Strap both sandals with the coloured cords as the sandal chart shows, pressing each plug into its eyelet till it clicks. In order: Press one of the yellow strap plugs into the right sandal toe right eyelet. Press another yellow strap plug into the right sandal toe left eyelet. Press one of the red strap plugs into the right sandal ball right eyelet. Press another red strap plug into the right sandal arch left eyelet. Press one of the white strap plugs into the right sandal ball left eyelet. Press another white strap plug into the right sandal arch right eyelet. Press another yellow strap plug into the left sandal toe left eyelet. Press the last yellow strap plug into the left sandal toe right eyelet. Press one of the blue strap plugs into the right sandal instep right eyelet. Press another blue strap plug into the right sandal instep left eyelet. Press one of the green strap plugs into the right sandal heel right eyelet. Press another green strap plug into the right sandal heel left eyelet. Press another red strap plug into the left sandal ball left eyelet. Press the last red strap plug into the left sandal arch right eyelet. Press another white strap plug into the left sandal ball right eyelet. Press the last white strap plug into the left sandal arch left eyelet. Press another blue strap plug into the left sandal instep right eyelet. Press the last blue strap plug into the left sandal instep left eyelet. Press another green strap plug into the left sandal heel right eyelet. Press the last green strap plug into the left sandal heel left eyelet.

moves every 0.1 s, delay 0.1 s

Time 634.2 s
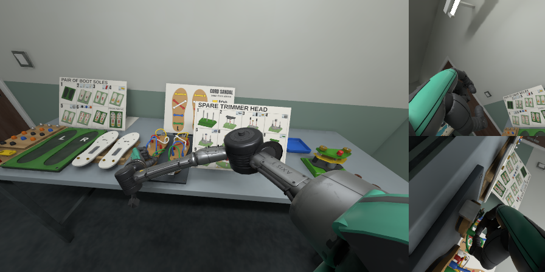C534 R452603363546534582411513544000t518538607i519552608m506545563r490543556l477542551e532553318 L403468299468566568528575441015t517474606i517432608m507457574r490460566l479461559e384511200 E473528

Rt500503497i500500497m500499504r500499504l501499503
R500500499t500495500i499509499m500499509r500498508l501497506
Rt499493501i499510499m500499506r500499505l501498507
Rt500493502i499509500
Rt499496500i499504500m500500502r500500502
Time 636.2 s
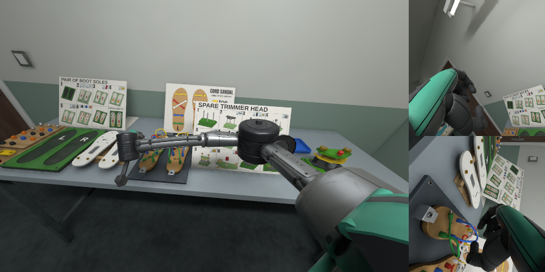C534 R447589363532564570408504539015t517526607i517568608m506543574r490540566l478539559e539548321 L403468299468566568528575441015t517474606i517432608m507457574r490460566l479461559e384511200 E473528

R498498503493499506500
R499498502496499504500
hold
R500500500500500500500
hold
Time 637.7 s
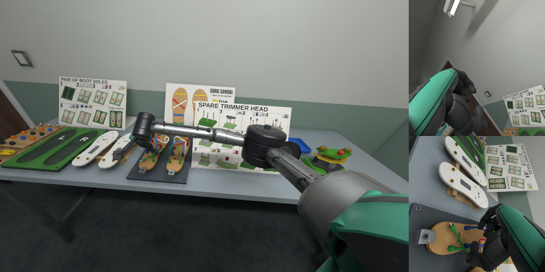C534 R447594364516593534417494555015t517526607i517568608m506543574r490540566l478539559e543552321 L403468299468566568528575441015t517474606i517432608m507457574r490460566l479461559e384511200 E473528

R502506503486508510500
R502507503486509510500
R501507503487509510500
R501508503487508510500
R502507503486508510500
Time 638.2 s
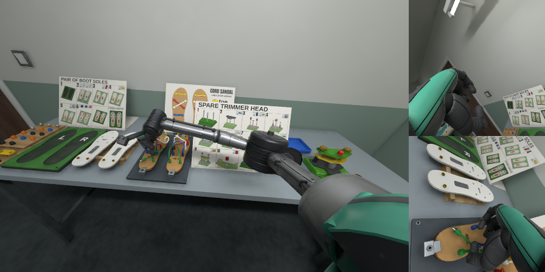C534 R447598365502600509427495568015t517526607i517568608m506543574r490540566l478539559e546556320 L403468299468566568528575441015t517474606i517432608m507457574r490460566l479461559e384511200 E473528

R502507503487508510500
R502506503488507509500
R501505502491505507500
R501504501493504505500
R501503500496502503500
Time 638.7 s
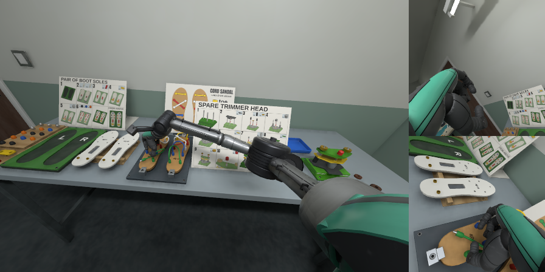C534 R447601366486598489436499577015t517526606i517568608m506543574r490540566l478539559e548560319 L403468299468566568528575441015t517474606i517432608m507457574r490460566l479461559e384511200 E473528

Rt500499500
R500501500
hold
R499501499501500500500t500499501
R499500499504500498500
R499499498507500495500t500499501
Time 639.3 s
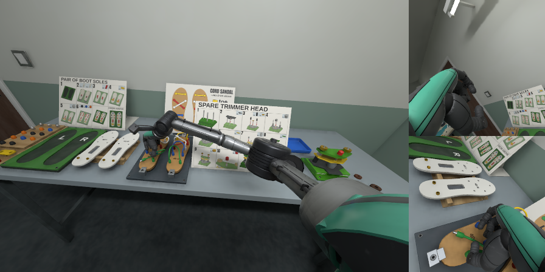C534 R447601366484598487437500578015t517526606i517568608m506543574r490540566l478539559e548561319 L403468299468566568528575441015t517474606i517432608m507457574r490460566l479461559e384511200 E473528

R497498497511499492500
R496498496514499490500
R497498497515499490500
R497497497515499490500e491491501
R497497497514499490500
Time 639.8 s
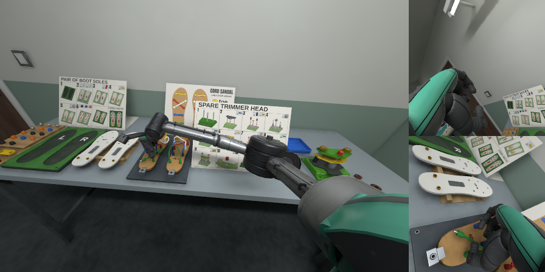C534 R446601365498600506436494577016t517525607i517568608m506543574r490540566l478539559e546559319 L403468299468566568528575441015t517474606i517432608m507457574r490460566l479461559e384511200 E473528

R497497497514500490500
R497498497514500490500
R497498497515499490500
R497498497514499490500
R498498497512499491500
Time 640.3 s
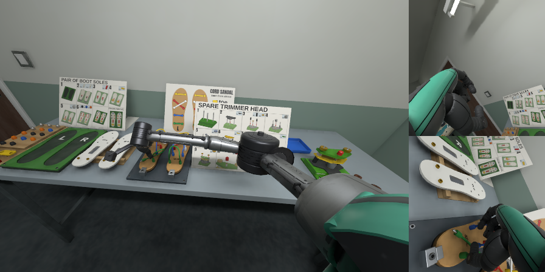C534 R445600365515594531433486573016t517525607i517568608m506543574r490540566l478539559e540556319 L403469299468566568528575441015t517474606i517432608m507457574r490460566l479461559e384511200 E473528

R498499498510499493500
R499499498507499495500
R499499499504500497500
hold
hold
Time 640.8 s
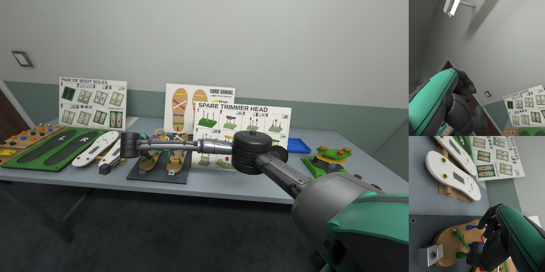C534 R445599364525586545431483570016t517525607i517568608m506543574r490540566l478539559e535555319 L403468299468566568528575441015t517474606i517432608m507457574r490460566l479461559e384511200 E473528

hold
R501507500t501505500i501495500
R500515500
R500520500
R500518499t500502498i500497498m500500499e499505499
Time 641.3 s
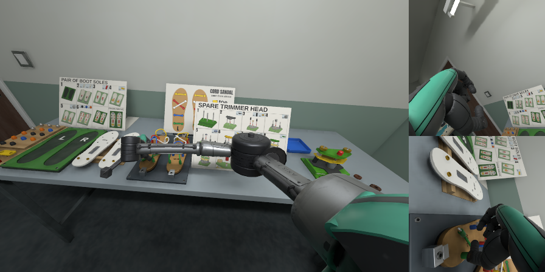C534 R444603365525586545431483570010t518529607i518564608m506543574r490540566l478539559e535556318 L403468299468566568528575441015t517474606i517432608m507457574r490460566l479461559e384511200 E473528

R501512500t500499500i500499500m500501500
R500507500t500498499i500498499m500501500
R500504500t500503499i501495499m500500498r500500498l501500499
R500504499t500501500i500499500m500499500r500501500l501500500
Rt500504499i500497499m500500499r500500499l500500499
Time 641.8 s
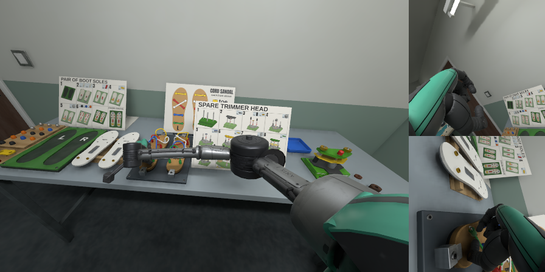C534 R445607364525586545431483570006t518531605i518560607m506544573r490540565l479539559e535558318 L403468299468566568528575441015t517474606i517432608m507457574r490460566l479461559e384510200 E473528

Rt500500501i499503501m500500502r500500501l500500501
Rt500501501i500498501
Rt500503501i500496501
Rt500504501
Ri501495500
Rt500503500i501495500
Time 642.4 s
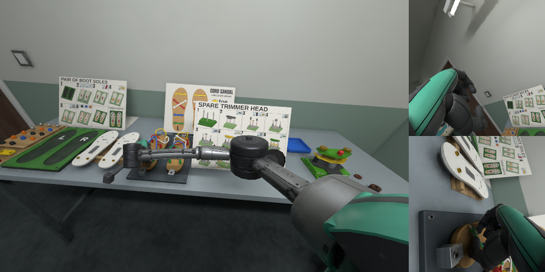C534 R445608364525586545431483570000t517535606i518557608m506543574r490540566l479539560e535558318 L403468299468566568528575441015t517474606i517432608m507457574r490460566l479461559e384511200 E473528

Ri500495500
Rt500502500i500501500
Rt501502498i501496497m500500499
Rt501510494i502489493m500500497r500500497l500500498
Rt502516490i503483489l501500497
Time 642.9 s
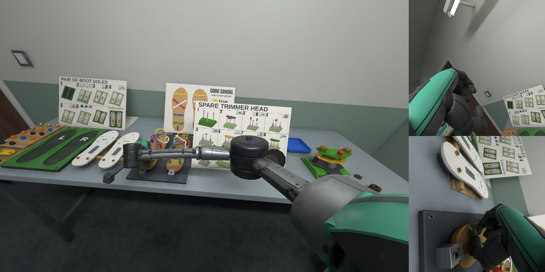C534 R445608364525586545431483570000t517537606i519554608m506543574r490540566l479539560e535558318 L403468299468566568528575441015t517474606i517432608m507457574r490460566l479461559e384511200 E473528

Rt502517490i503483489m500500497r500500497
R500496500m500500497r500500497l501501497
R500493499t501513492i502486491m500500497r500500497
R502489498t501509495i502490494m500500497l500500498
R504488497t501508496i502491495m500500497r500500497l500500498
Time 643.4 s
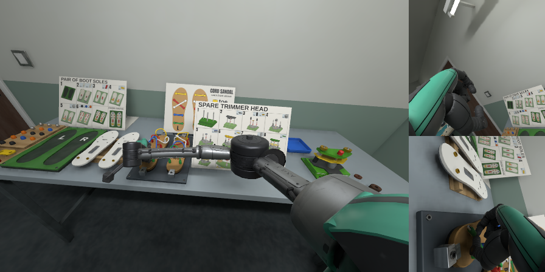C534 R445606364525586545431483570000t518538606i519552608m506544569r490540561l479540555e535558318 L403468299468566568528575441015t517474606i517432608m507457574r490460566l479461559e384511200 E473528

R503491498m500500497l500500498
Rm500500497r500501497l500501498
R500499499t501509495m500500497l500501498
hold
R500499500m500501498r500501499l500501499
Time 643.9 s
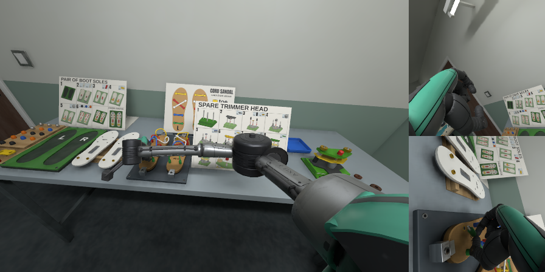C534 R446603363525586545431483570000t518537606i519552608m507544564r490541557l478541552e536557318 L403468299468566568528575441015t517474606i517432608m507457574r490460566l479461559e384511200 E473528

R500493500l500501499
R500487500m500501499r499501499
R498480499500499499500r499501499
R495478498500497499500
R488482495500492497500r500501499e495488501
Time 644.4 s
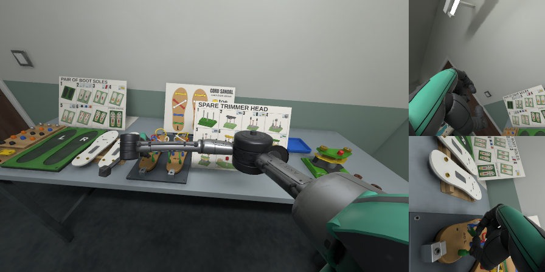C534 R445598363525585546430483569000t518537606i519552608m507545563r490542556l478542551e536555319 L403468299468566568528575441015t517474606i517432608m507457574r490460566l479461559e384510200 E473528

R481490491500487495500e492489500
R478495488500485494500
R479499486500484494500
R481500483500484494500
R484500480501484495500
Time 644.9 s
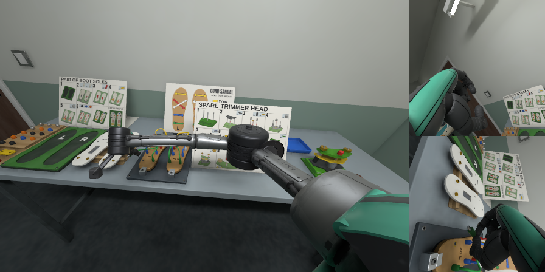C534 R435594358521583551414491551000t518537606i519552608m507545563r490543556l478542551e532551319 L403468299468566568528575441015t517474606i517432608m507457574r490460566l479461559e384511200 E473528

R489499478501484495500
R495502478500484494500
R497509481500487495500
R497517485500491497500
R497522490499495498500
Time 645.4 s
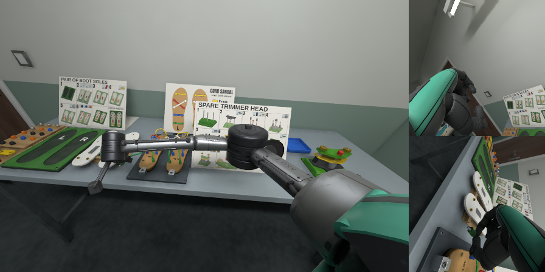C534 R430596348515581557404499527000t518537606i519552608m507545563r490543556l478542551e532551319 L403468299468566568528575441015t517474606i517432608m507457574r490460566l479461559e384511200 E473528

R496524494499498499500e496507497
R495525496
R495525496
R497524497
R497522497
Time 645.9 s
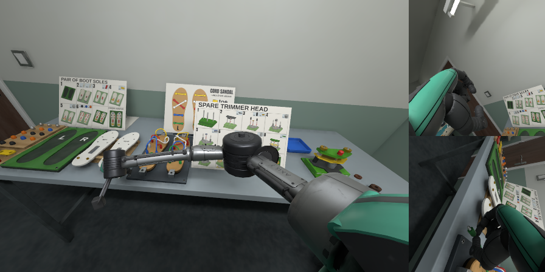C534 R428609345515581557403501524000t518537606i519552608m507545563r490543556l478542551e529555317 L403468299468566568528575441015t517474606i517432608m507457574r490460566l479461559e384511200 E473528

R498517499
R499513499
Rt501510495i502490494
R501509500t502512494i503489493
R501509500t502513493i503487491
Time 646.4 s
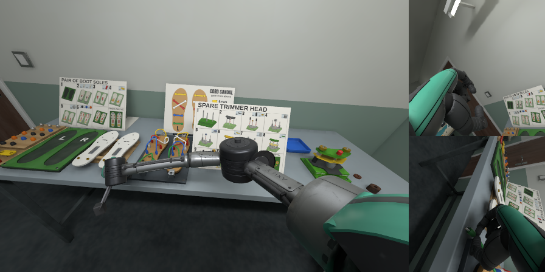C534 R427614345514581557403500524000t517537606i519552608m507545563r490543556l478542551e527559316 L403468299468566568528575441015t517474606i517432608m507457574r490460566l479461559e384511201 E473528

Rt502515492i503485490
Rt503517491i504484489
Rt503519489i504483487
hold
R499501501
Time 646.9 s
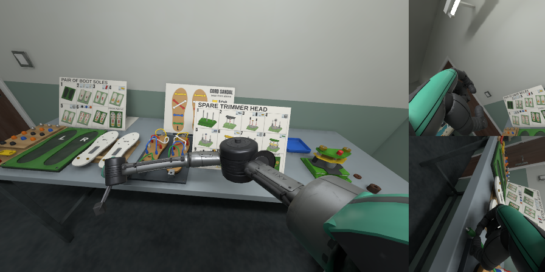C534 R427614345514581557403500524000t517538606i519552608m507545563r490543556l478542551e527559316 L403468299468566568528575441015t517474606i517432608m507457574r490460566l479461559e384511201 E473528

hold
hold
hold
hold
R500500500
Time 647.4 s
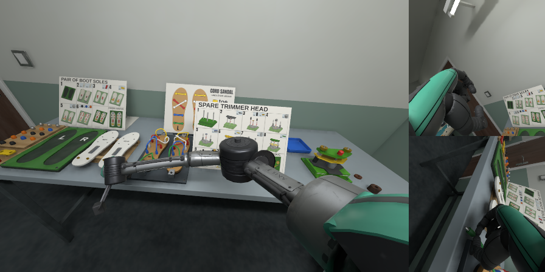C534 R427613345514581557403500524000t517538606i519552608m507545563r490543556l478542551e528559315 L403468299468566568528575441015t517474606i517432608m507457574r490460566l479461559e384511201 E473528

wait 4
R500500500i504482487
hold
hold
hold
Rt502516490i503486489m500500501r500500501l500500501
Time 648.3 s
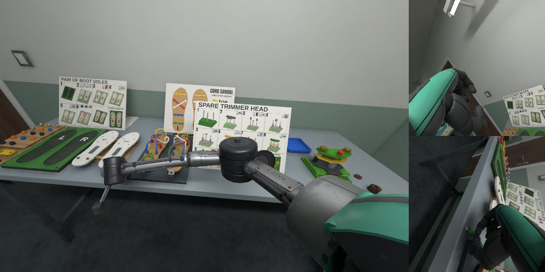C534 R427613345514581557403500524000t517538607i519552608m507545563r490543556l478542551e527558315 L403468299468566568528575441015t517474606i517432608m507457574r490460566l479461559e384511200 E473528

Rt501506496i501497495m500498504r500499504l501498503
Rt500497499i499507499m500499507r500498508l501497506
Rt500494500i498510499r500499505l500498504
Rt500493501i498510500m500500504l500499503
Ri499505500m500500502r500500502l500500502
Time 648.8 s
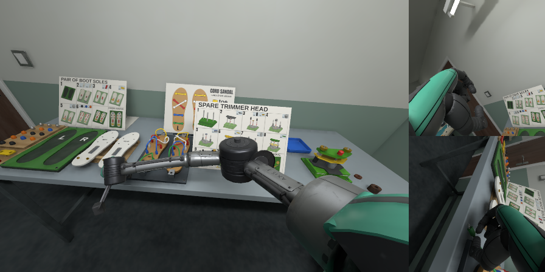C534 R427613345514581557403500524002t517535605i518560607m507544569r490541562l478539556e528559315 L403468299468566568528575441015t517474606i517432608m507457574r490460566l479461559e384511200 E473528

Rt501497501i500501501m500500502
Rt501495501i500501501m500500502r500500502l501500502
Rt500490501i499505500m500500502r500500502l501500502
Rt500490501m500500503
Rt500492501
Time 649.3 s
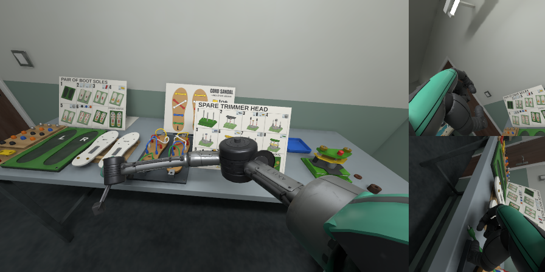C534 R427613345514581557403500524013t517526606i517566608m507543572r490541565l479539559e527558315 L403468299468566568528575441015t517474606i517432608m507457574r490460566l479461559e384511200 E473528

Rr500499501
R501500500t501498500
R502500499t501500500
R502491499501501500500
R501479499501503500500t501502500
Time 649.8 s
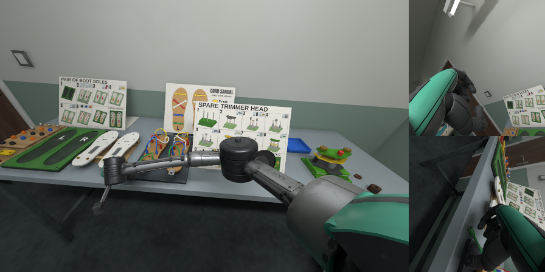C534 R427613344515581557403500524019t517522606i517568608m507543574r490540566l479539559e528558315 L403468299468566568528575441015t517474606i517432608m507457574r490460566l479461559e384511200 E473528

R500472500502508499500t500503500
R499475499502514498500
R499479499503517498500t499502500
R499482500503517498500
R500484500503517498500
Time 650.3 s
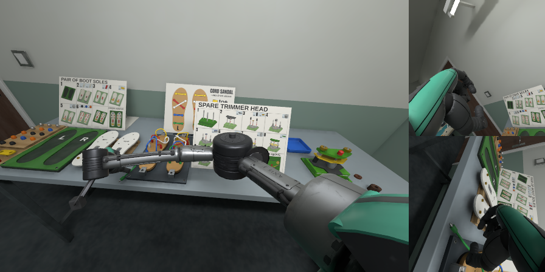C534 R428600344529578555411501546016t517525606i517568608m507543574r490540566l479539559e520554313 L403468299468566568528575441015t517474606i517432608m507457574r490460566l479461559e384511200 E473528

R500485500503518498500
R500485500504518498500
R499485500504517497500e474489485
R499486499503516497500
R500486500503515498500
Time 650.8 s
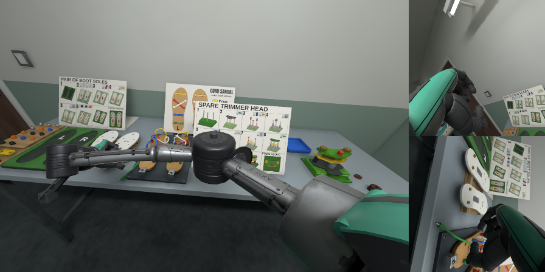C534 R428593344548574547430501571015t517525606i517568608m507543574r490540566l479539559e508550307 L403468299468566568528575441015t517474606i517432608m507457574r490460566l479461559e384510200 E473528

R500489500502513499500
R500491500502510499500
R500495500501506499500
hold
hold
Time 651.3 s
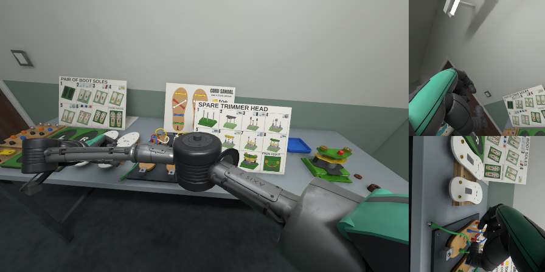C534 R429589344556572540441500581015t517525606i517568608m507543574r490540566l479539559e502548302 L403468298468566568528575441015t517474606i517432608m507457574r490460566l479461559e384510200 E473528

R501501499498498503500
R502504500496496507500
R502507501493495511500
R502508501491494513500e526504520
R503509500490494514500e529504520
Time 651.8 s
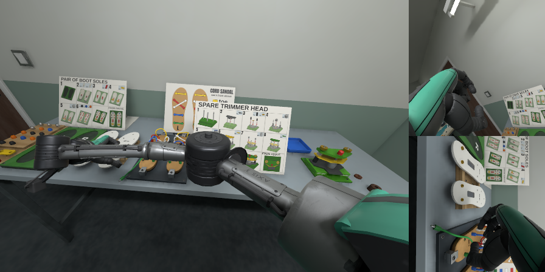C534 R429592344543582537436499577015t517525606i517568608m507543574r490540566l479539559e510550308 L403468298468566568528575441015t517474606i517432608m507457574r490460566l479461559e384510200 E473528

R503509500490494514500
R503510500490493515500
R503509501491493515500
R503510501491494514500
R503510501490494514500
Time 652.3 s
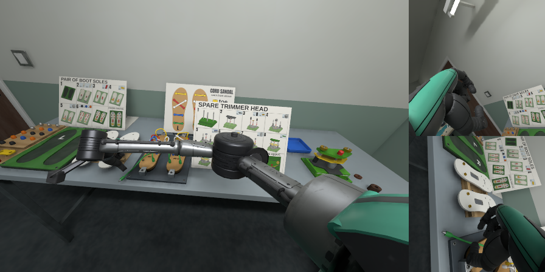C534 R429597344519594528429494570015t517525606i517568608m507543574r490540566l479539559e522554314 L403468299468566568528575441015t517474606i517432608m507457574r490460566l479461559e384511200 E473528

R503510501490493514500
R503509501490493514500
R502509501491494514500
R502509501492495513500
R502508500493496510500
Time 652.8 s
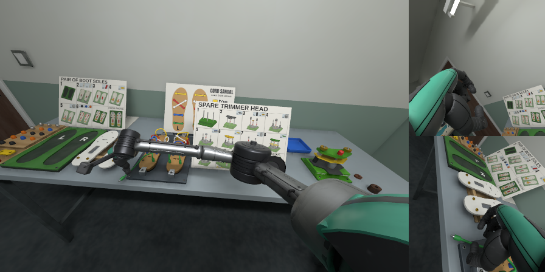C534 R429602343492599512423486563015t517525606i517568608m507543574r490540566l479539559e536562317 L403468299468566568528575441015t517474606i517432608m507457574r490460566l479461559e384511200 E473528

R502505501495497507500e513504501
R501502500497498504500
hold
hold
R500500500
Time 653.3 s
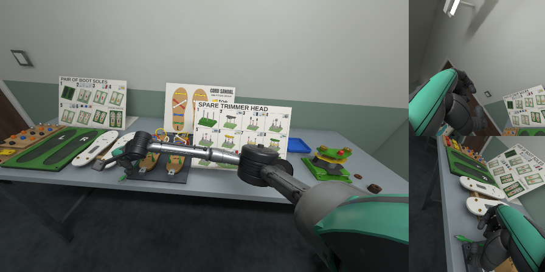C534 R429604343483598505422484561015t517525606i517568608m507543574r490540566l479539559e542565317 L403468298468566568528575441015t517474606i517432608m507457574r490460566l479461559e384510200 E473528

Rt500502500i500497500
R500503502500500496500t501504500i501495500
R500506505500501492500t501504500
R500511508500502488500t500504500
R500514508500501486500t500499500
R501516506501501489500t500503498i500496498m500500498r500500498l500501499
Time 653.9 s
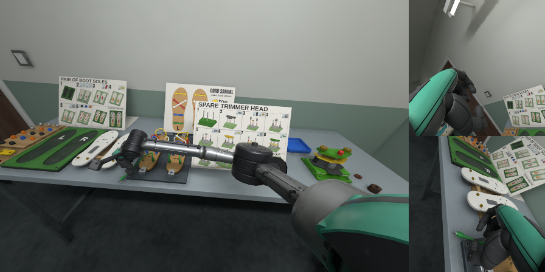C534 R430607346496600505422494562009t518530607i518563608m507543574r490540566l479539559e537563317 L403468298468566568528575441015t517474606i517432608m507457574r490460566l479461559e384510200 E473528

R501515503501501494500t500501500i499500500m499500500r500501500l500501500
R501511501t500502499i500497499m500500499r500500499
R500506500500500499500t500500501i500502501m500500501r500500501l500500501
R500504500
R500504500
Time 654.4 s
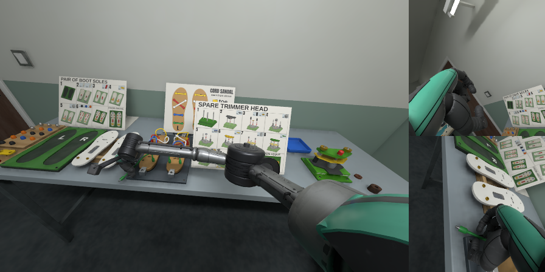C534 R430613347505600506422500563006t517531606i518562607m506543574r490540566l479540560e532563315 L403468298468566568528575441015t517474606i517432608m507457574r490460566l479461559e384510200 E473528

hold
hold
Rt500503500i500498500
Rt500505500i500495500
hold
Ri500495500
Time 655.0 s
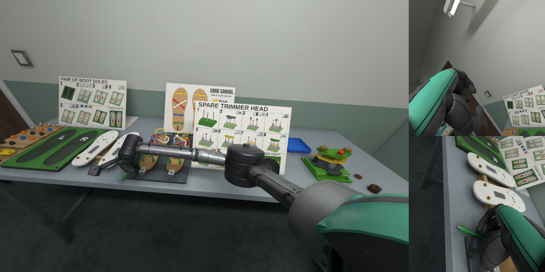C534 R430614347505600506422500563004t518533607i518561608m506543574r490540566l479539560e532563315 L403468298468566568528575441015t517474606i517432608m507457574r490460566l479461559e384510200 E473528

Ri501495500
Rt500501500i501495500
Rt500502500i501495500
Rt500503500i500495500
Ri500495499
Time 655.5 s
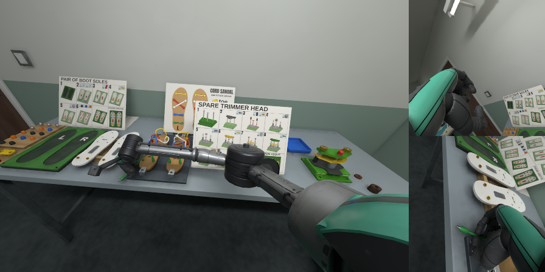C534 R430614347505600506422500563000t518537607i519554608m506543574r490540566l479539560e532563315 L403468298468566568528575441015t517474606i517432608m507457574r490460566l479461559e384510200 E473528

Rt500505499i501495498
Rt500504497
Rt501511493i502489493m500500498r500500498l500500498
Rt502518488i503484488m500500497r500500497
Rt502520487i503482487m500500497l501500497
